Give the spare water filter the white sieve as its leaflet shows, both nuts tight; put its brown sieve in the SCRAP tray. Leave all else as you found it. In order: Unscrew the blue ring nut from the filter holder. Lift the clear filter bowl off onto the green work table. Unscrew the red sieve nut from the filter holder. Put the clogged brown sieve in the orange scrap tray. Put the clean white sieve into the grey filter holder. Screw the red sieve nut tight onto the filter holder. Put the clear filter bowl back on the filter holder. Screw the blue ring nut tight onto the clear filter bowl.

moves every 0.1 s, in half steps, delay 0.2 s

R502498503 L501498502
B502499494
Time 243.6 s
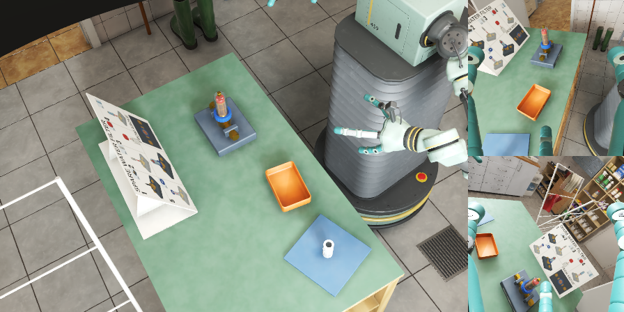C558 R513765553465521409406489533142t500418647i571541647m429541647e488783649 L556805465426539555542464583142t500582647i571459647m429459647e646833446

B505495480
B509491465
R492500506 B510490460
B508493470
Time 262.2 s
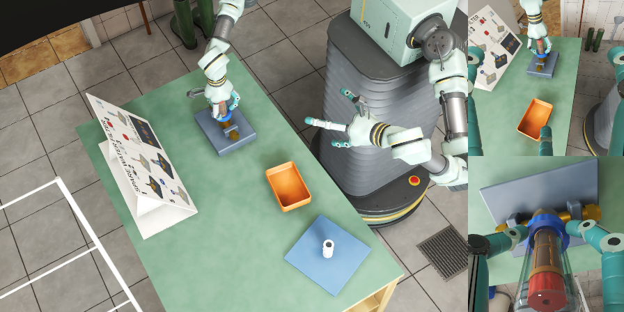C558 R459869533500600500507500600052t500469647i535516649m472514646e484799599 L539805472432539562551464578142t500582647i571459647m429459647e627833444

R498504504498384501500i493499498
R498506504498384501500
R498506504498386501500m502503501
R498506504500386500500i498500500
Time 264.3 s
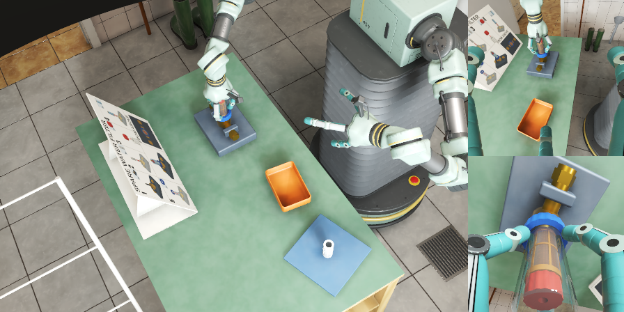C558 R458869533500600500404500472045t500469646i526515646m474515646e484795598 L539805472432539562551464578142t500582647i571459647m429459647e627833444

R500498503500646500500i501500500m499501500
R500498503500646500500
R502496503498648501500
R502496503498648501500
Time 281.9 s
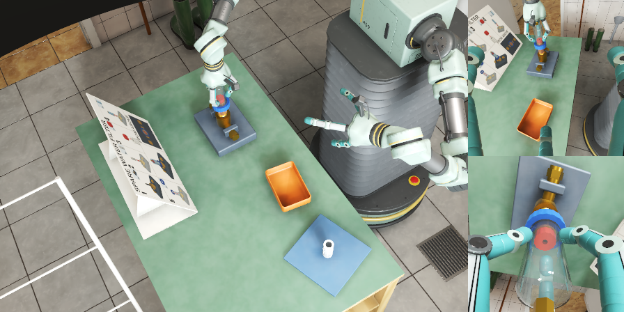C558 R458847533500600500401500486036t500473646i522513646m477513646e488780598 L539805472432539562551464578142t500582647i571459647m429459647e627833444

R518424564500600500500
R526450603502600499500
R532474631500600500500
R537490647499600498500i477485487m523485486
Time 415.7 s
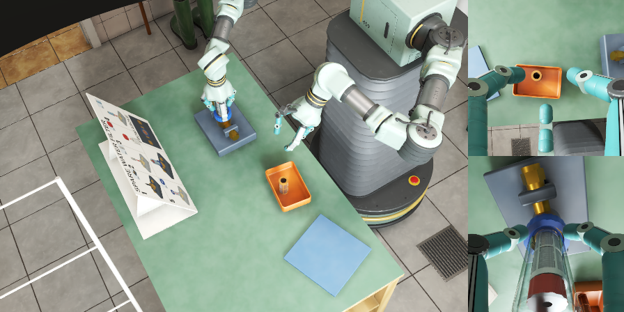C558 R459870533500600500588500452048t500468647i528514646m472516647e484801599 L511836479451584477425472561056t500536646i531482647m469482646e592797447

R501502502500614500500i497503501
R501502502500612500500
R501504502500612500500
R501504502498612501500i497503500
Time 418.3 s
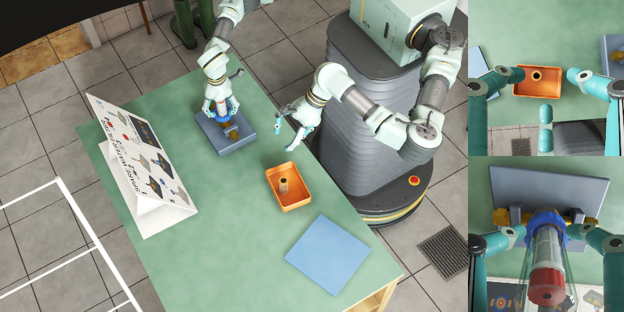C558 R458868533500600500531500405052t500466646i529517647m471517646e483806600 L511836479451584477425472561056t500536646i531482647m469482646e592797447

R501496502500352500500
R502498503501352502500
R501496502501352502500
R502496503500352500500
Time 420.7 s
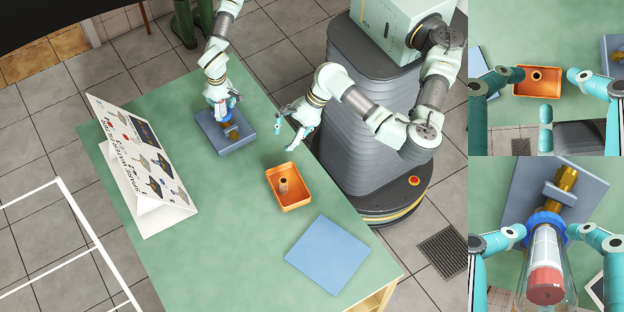C558 R458869533500600500411500455052t500466646i529517647m471517646e485794598 L511836479451584477425472561056t500536646i531482647m469482646e592797447

hold
R502498503t500501500i499499500
R504504505t500507498i491494497m508495497
R504508505t500503500i497498500m503498500
R504508505t500507498i490494496m510494497
R502508503500510500500t500513495i483490492m517490493
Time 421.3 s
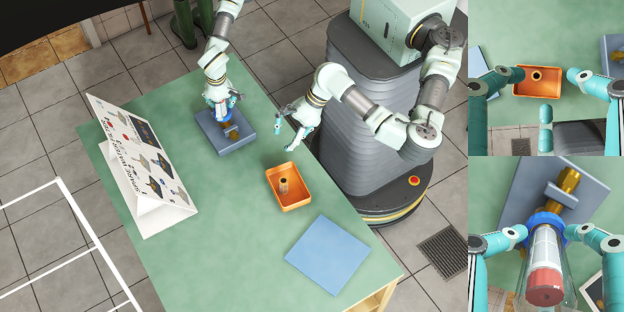C558 R459869533500600500411500454042t500470645i524514646m475515645e485794598 L511836479451584477425472561056t500536646i531482647m469482646e592797447

R502508503500544500500t500499501i502502501m498501501
R502510503500578500500t500497502i504503502m496502502
R501514502500604500500i505504502m495503502
R501514504500614500500t500498501i504504502m495502502
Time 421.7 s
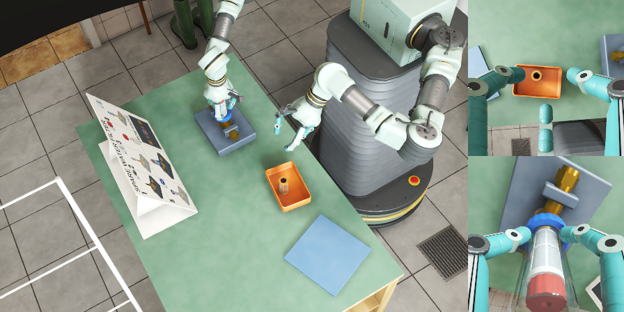C558 R459870533499600500402499478041t500470647i524513645m476515645e485795598 L511836479451584477425472561056t500536646i531482647m469482646e592797447

R501512504500616500500i505505503m494502503
R501510504499618498500
R501510504499618498500i505506503m493502503
R501510504499618498500i506505502
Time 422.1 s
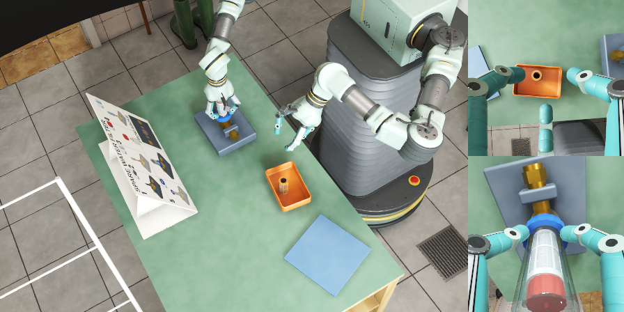C558 R459870533499600500406499535043t500469647i525514646m476515646e484796598 L511836479451584477425472561056t500536646i531482647m469482646e592797447

R502510506499618498500t500501500i506505502m493502503
R502510506499618498500i506505502m492502503
R504508505499618498500i500499500
R504508505499616498500i497497499m491502503
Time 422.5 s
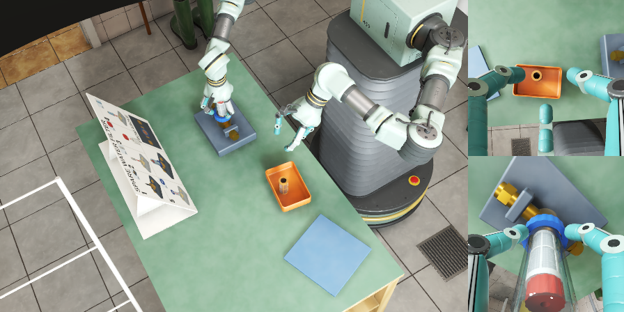C558 R458870533499600500449500586047t500469647i530518648m476515646e484797598 L511836479451584477425472561056t500536646i531482647m469482646e592797447

R502506503498616501500m490502503
R504506502498616501500
R504508502498618501500m490502503
R504508502500618500500m490501503
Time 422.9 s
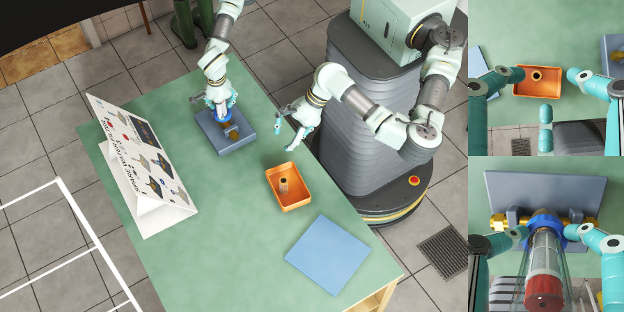C558 R458870534500600500512500599045t500469647i527516647m475516646e484798599 L511836479451584477425472561056t500536646i531482647m469482646e592797447

R504506502500618500500
R504506502498614501500m489501503
R504506502498588501500
hold
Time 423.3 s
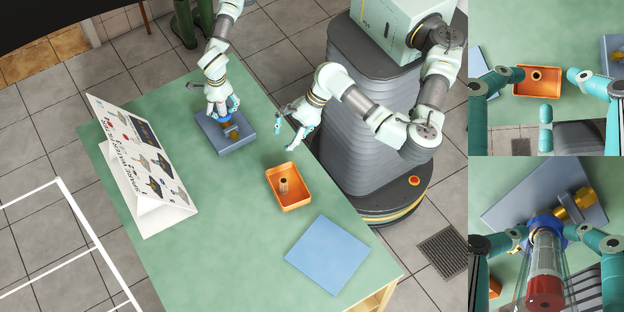C558 R458870534500600500571500570045t500469647i527516647m474515646e484799599 L511836479451584477425472561056t500536646i531482647m469482646e592797447

hold
Rm490503503
hold
hold
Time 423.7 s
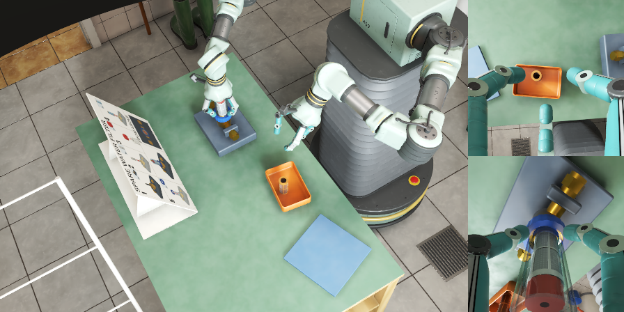C558 R458870534500600499585500553046t500469647i527516647m473515647e484799600 L511836479451584477425472561056t500536646i531482647m469482646e592797447

R503498500500496500500t500494499i504503499m485506502
R503494500501490502500t500486500i512507500m475512501
R503484500501480502500t500482500i516509500m472515499
R504470502501470502500t500486500m491507498
R502460503500462500500m503501499
R502458506500460500500
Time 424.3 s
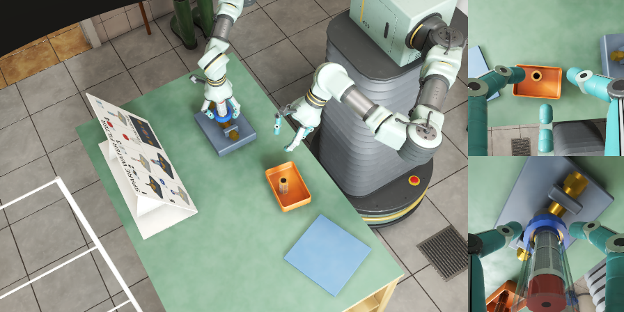C558 R458869533500600500581500559082t500455647i539522647m450526648e484798599 L510836479451584477425472560056t500536646i531482647m469482646e592797447

R497464512492462496500m505498500
R494472519481466491500
R488488531468476484500
R485500541456486478500
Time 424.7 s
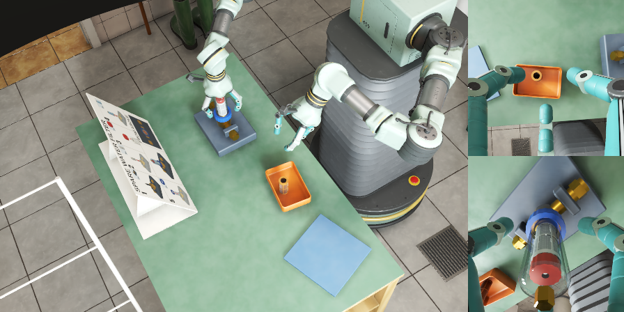C558 R458863534501600498566501575085t500450647i543525647m455525647e483794602 L511836479451584477425472561056t500536646i531482647m469482646e592797447

R481510549447494472500m501500500
R481514551443498470500
R479516553443498470500
R480518550446498470500
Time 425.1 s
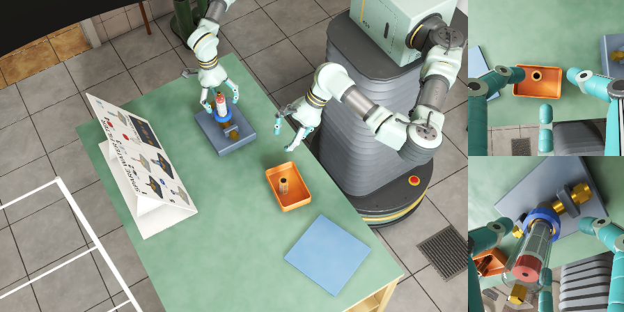C558 R456863539514596474560512579084t500450647i543525647m456525647e480803620 L511836479451584477425472561056t500536646i531482647m469482646e592797447

R481516544450498473500
R484514539456500478500
R489510528465500483500
R493506520477500489500
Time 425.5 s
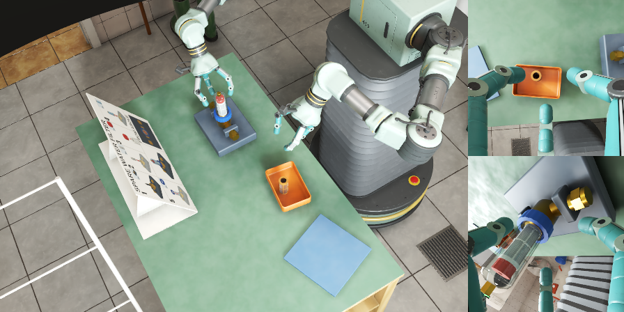C558 R453866547530580447562526574084t500450647i543525647m456525647e480815634 L511836479451584477425472561056t500536646i531482647m469482646e592797447

R500500510487500492500
hold
R504498502
hold
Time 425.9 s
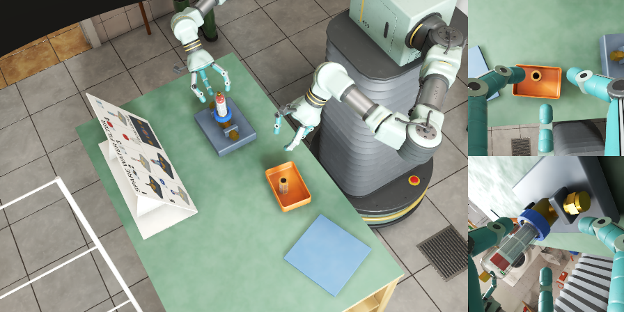C558 R451866550535570437564531570084t500450647i543525647m456525647e481819637 L510836479451584477425473561056t500536646i531482647m469482646e592797447

hold
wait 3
R505496496
hold
hold
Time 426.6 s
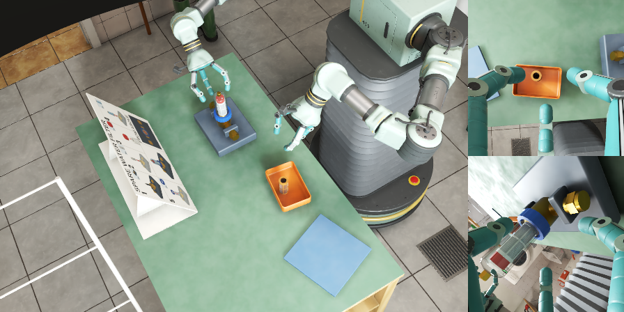C558 R452867550535569437564531570084t500450647i543525647m456525647e481820637 L511836479451584477425472561056t500536646i531482647m469482646e592797447

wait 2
Rt500487500i490494501m492505500
Ri495497503
Rt500488500i487493498
Rt500491500i487493498
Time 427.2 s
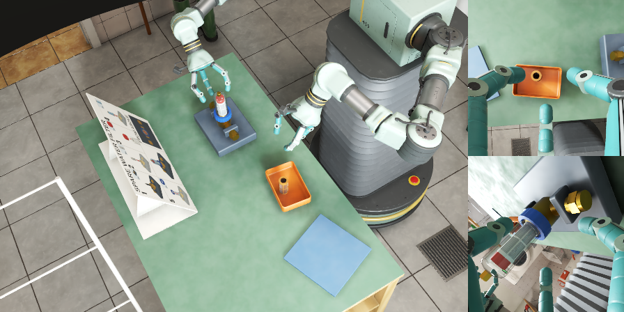C558 R452867549535569437564531570088t500444647i540523647m453527647e481819637 L511836479451584477425473561056t500536646i531482647m469482646e592797447

Ri487493497
Ri487493496
Ri488493496
Ri488493495
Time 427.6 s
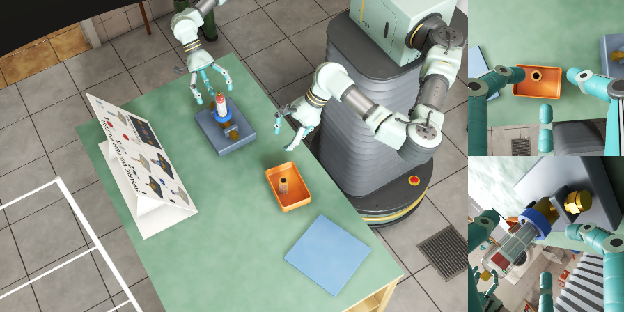C558 R452867549535569437564531570088t500432647i524514645m449530647e481819637 L511836479451584477425472561056t500536646i531482647m469482646e592797447

Ri488493494
Ri489493494
Ri489493493
Ri490494493
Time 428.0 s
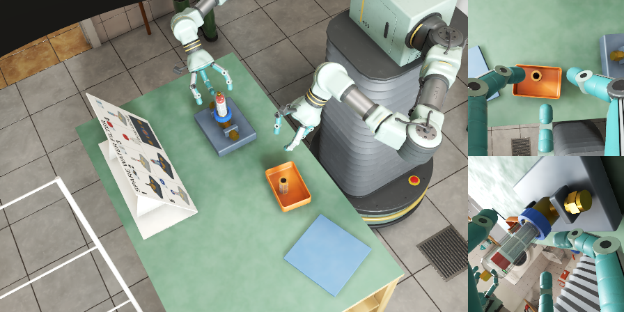C558 R452867549535569437564531570078t500432647i512507640m449530647e481819637 L511836479451584477425472561056t500536646i531482647m469482646e592797447

Ri490494492
Ri490495492
R505500496t500501500i486492485
R507504492i487493484
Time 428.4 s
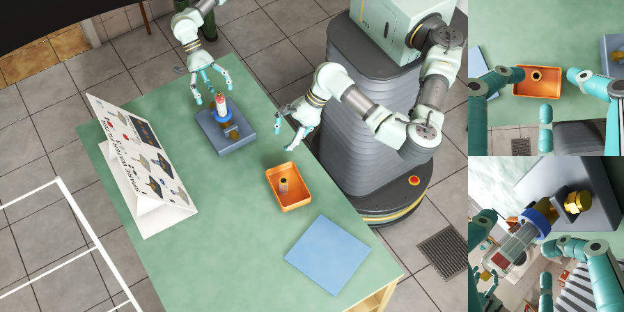C558 R452867549535569437564531570069t500432647i500500631m449530647e481819637 L511836479451584477425472561056t500536646i531482647m469482646e592797447

R511514484i488493484
R515524474i491495484
R519534466498498501500i495497487
R520538460i497498489
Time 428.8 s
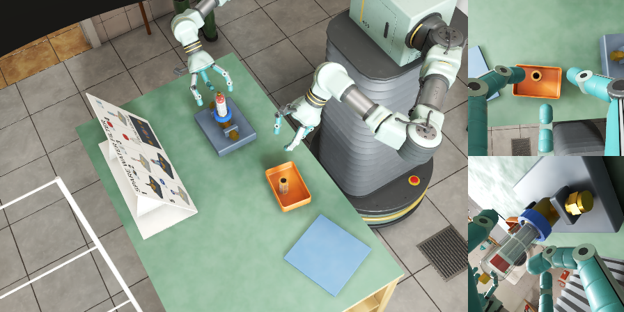C558 R452868548535569437564531570080t500433647i485492614m449530647e481821635 L511836479451584477425473561056t500536646i531482647m469482646e592797447

R519538461i500500491
R517534465i500500492
R514528472i501500494
R513520480
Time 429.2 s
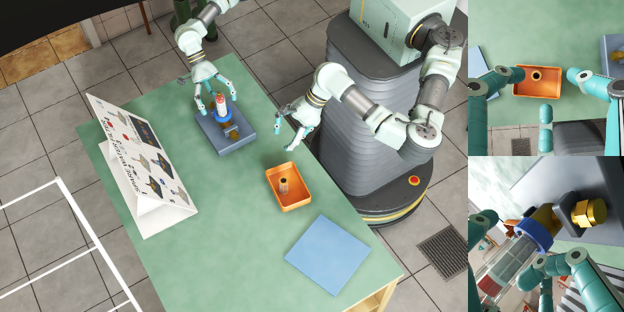C558 R455875541535569437563532570083t500433647i482489600m449530647e481825630 L511836479451584477425473561056t500536646i531482647m469482646e592797447

R509510488i500500498
hold
hold
Rt500501500
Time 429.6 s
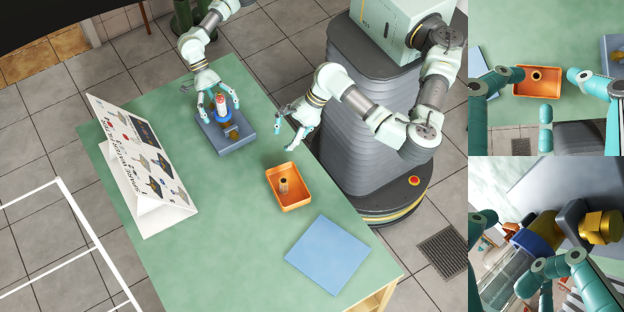C558 R457878538535569437564532570082t500433647i482489596m449530647e482827628 L511836479451584477425472561056t500536646i531482647m469482646e592797447

Rt500502500
Rt500503499
Rt500503499
Rt500503499
Rt500503499
hold
Rt500502499
Rt500502499
Rt500502499
Rt500502499
Rt500502499
Rm509494500
Rt500516501m519489501
Rt500519501m517490501
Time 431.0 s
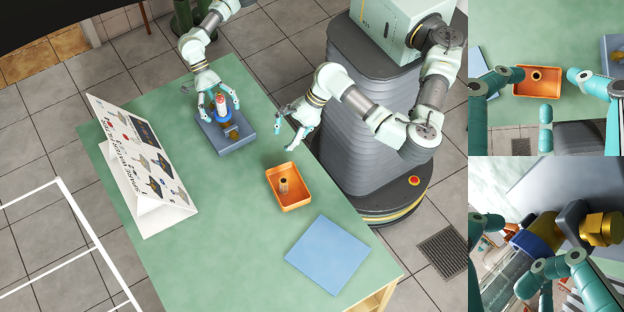C558 R457878538535569437564532570073t500442644i482490595m452528647e482827628 L511836479451584477425472561056t500536646i531482647m469482646e592797447

Rt500517500m515491501
Rt500510499m515491499
R501498502t500505498m516490498
Rt500502498
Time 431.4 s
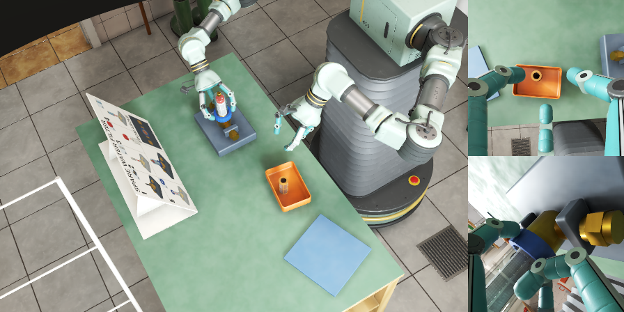C558 R457878538535569437564532570052t500459645i482490595m465521649e482827628 L511836479451584477425472561056t500536646i531482647m469482646e592797447

Rt500501498
Rt500503498
Rt500506498
Rt500509497
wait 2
R500498503t500513497
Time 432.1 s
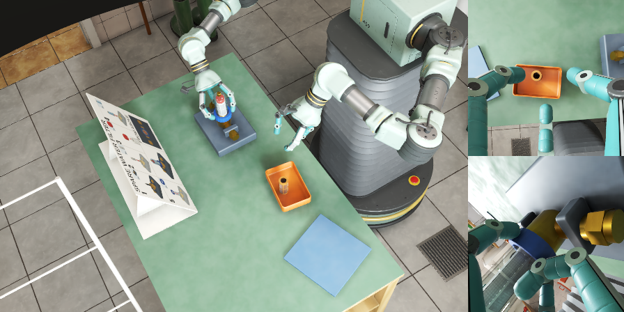C558 R457878537536569437563532571051t500459642i482490595m467521649e482827628 L511836479451584477425472561056t500536646i531482647m469482646e592797447

Rt500516496
R501498504500508503500t500519496
R505500506501520502500t500520495
R509500508501530502500t500519495
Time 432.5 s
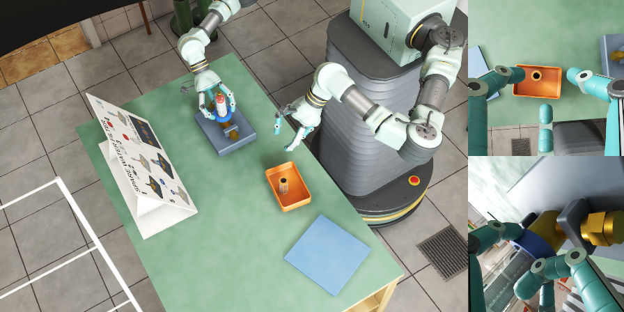C558 R457878537535569437564532570050t500462643i482490595m466523650e482827628 L511836479451584477425472561056t500536646i531482647m469482646e592797447

R513502510500536500500
R514502509500540500500
R516502508500540500500
R515502506500540500500
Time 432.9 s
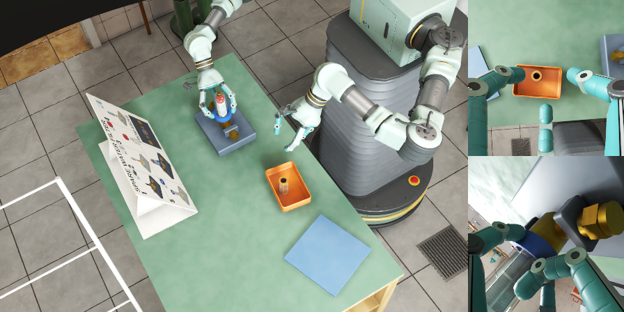C558 R457878538520570431577532555050t500464643i482490595m466525650e483828637 L511836479451584477425472561056t500536646i531482647m469482646e592797447

R516502505500540500500
R516502505500540500500
R517502502500540500500
R518502501500540500500
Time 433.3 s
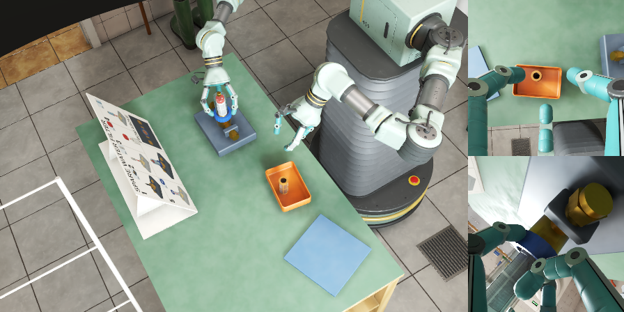C558 R458878538504570428588532536049t500465644i482490595m466525650e484827644 L511836479451584477425472561056t500536646i531482647m469482646e592797447

R517504500500540500500
R517502500500540500500
R517502500499540498500
R517502500499540498500
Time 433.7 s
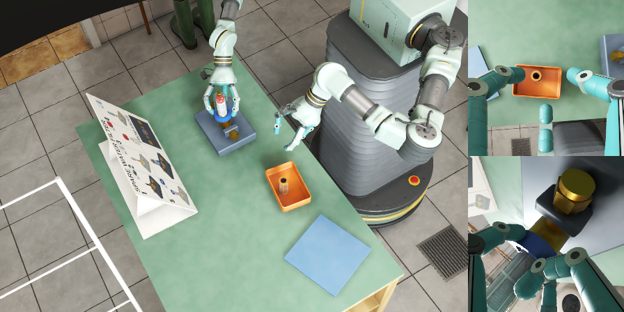C558 R459878538490569429593533518048t500465644i482490595m469526649e484826647 L510836479451584477425473561056t500536646i531482647m469482646e592797447

R516502498500540500500
R516502498500534500500
hold
R510502500500512500500
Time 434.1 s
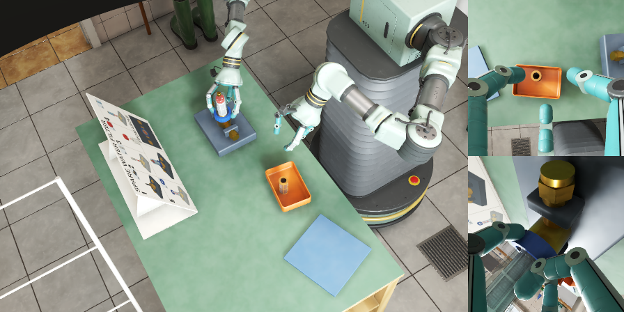C558 R460878538475569432595532498048t500464644i482490595m472527648e485829647 L510836479451584477425473561056t500536646i531482647m469482646e592797447

R508500497
hold
hold
Rt500497501m491505500
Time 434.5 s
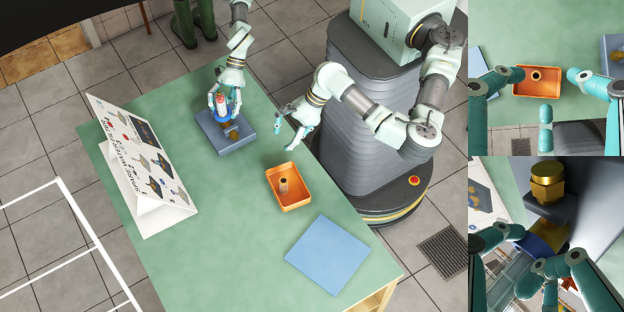C558 R460878538472569433594532493047t500465644i482490595m471527648e485830647 L510836479451584477425473561056t500536646i531482647m469482646e592797447

Rt500484503m478509500
Rt500467501m474505500
Rt500466499m477505498
Rt500484499m490501498
Rt500501500m499499498
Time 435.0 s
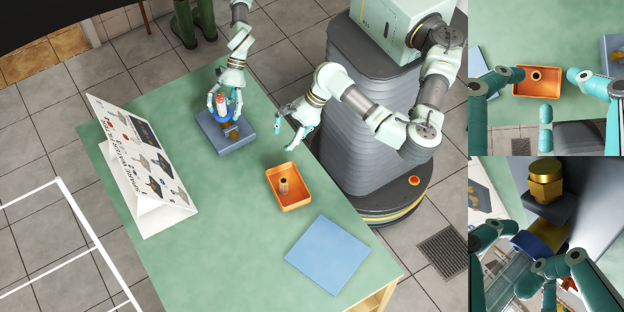C558 R461878538472569433594532493075t500443647i482490595m451532649e485831647 L511836479451584477425472561056t500536646i531482647m469482646e592797447

Rt500508501m503497499
Rt500505500m503497499
Rt500503499
Rt500502499
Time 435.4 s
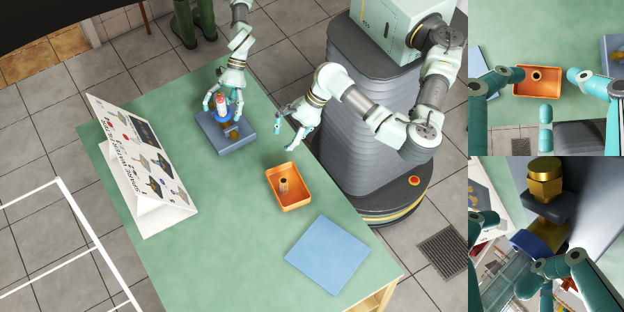C558 R461878538472569434594532493080t500438646i482490595m447531647e485831647 L511836479451584477425472561056t500536646i531482647m469482646e592797447

Rt500502499
Rt500502499
Rt500502499
hold
R504494505t500501499
R506490511t500501499
R511480524e500482520
R519470539
R524456552
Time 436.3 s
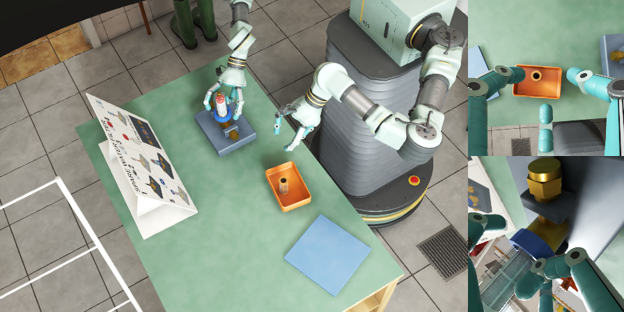C558 R462877540472569434594532493076t500442643i482490595m448530646e485830648 L510836479451584477425472561056t500536646i531482647m469482646e592797447

R527446560
R529428566
R532410571
R534396572
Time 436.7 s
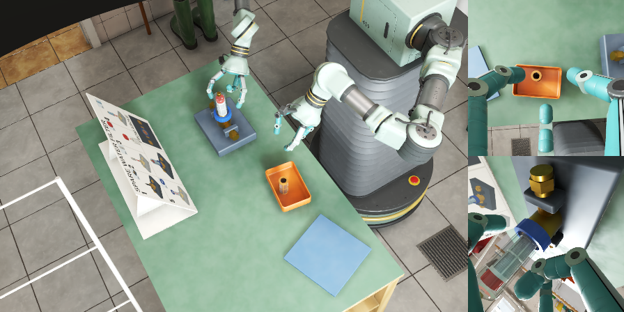C558 R465869548471569433594532493076t500443643i482490595m448530646e487824658 L511836479451584477425472561056t500536646i531482647m469482646e592797447

R534388572e523432568
R533394568
R528402561
R524424549
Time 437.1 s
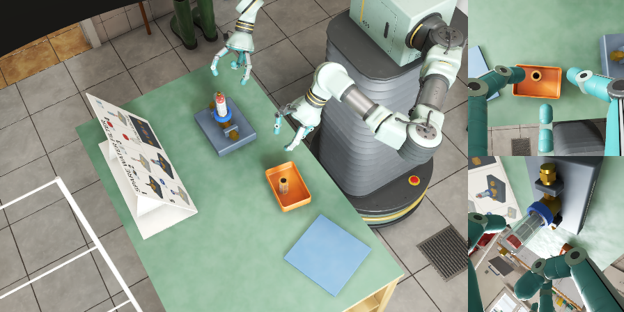C558 R470852560471569433594533493076t500443643i482490595m448530646e491814670 L511836479451584477425472561056t500536646i531482647m469482646e592797447

R516444535
R513466520
hold
hold
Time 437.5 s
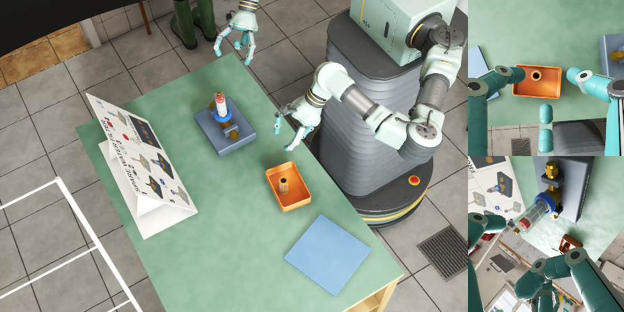C558 R473842567471569434594533493076t500443643i482490595m448530646e494809676 L511836479451584477425473561056t500536646i531482647m469482646e592797447

hold
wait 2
Rt500498502i510506522m497502500
Rt500487504i553531552m490506500
Rt500480503i580546549m485509500
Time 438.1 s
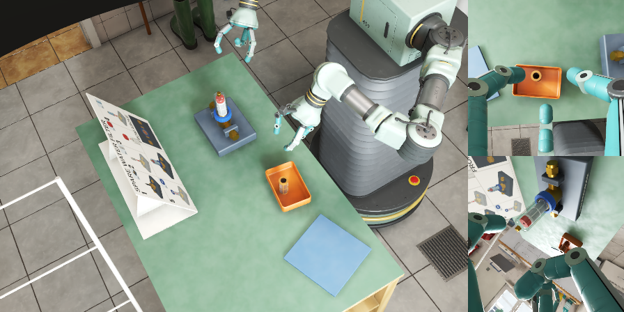C558 R473841568472569434594532493076t500443643i482490596m448530646e495808676 L510836479451584477425473561056t500536646i531482647m469482646e592797447

Rt500481502i578545529m484509500
Rt500488500i547527505
Ri520511497
Rt500497499i509505497
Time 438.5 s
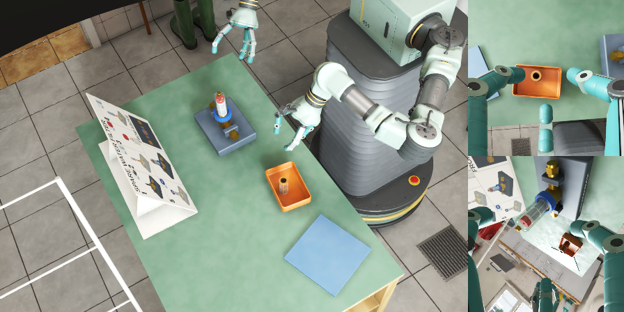C558 R473841568472569434594532493132t500422648i557533650m432540647e495808676 L510836479451584477425473561056t500536646i531482647m469482646e592797447

Rt500498499
hold
hold
hold
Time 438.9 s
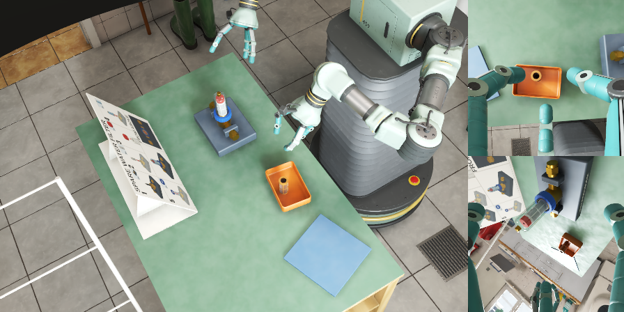C558 R473841568472569434594532493142t500418646i570540647m429541647e495808676 L510836479451584477425473561056t500536646i531482647m469482646e592797447

Rt500501500
hold
hold
hold
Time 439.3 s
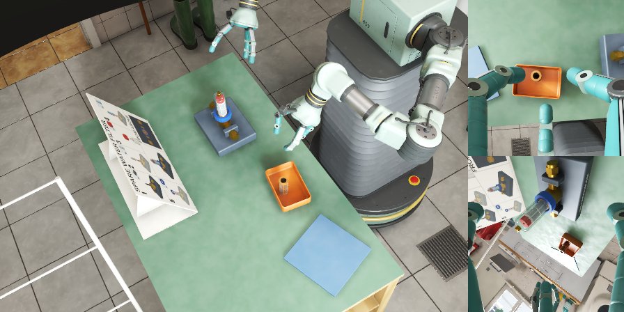C558 R473841568472569434594532493142t500418646i571541647m429541647e495808676 L510836479451584477425473561056t500536646i531482647m469482646e592797447

hold
hold
hold
hold
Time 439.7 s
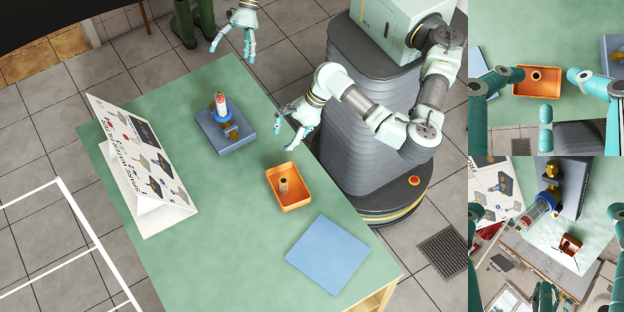C558 R473841568472569434594532493142t500418646i571541647m429541647e495808676 L510836479451584477425473561056t500536646i531482647m469482646e592797447

done
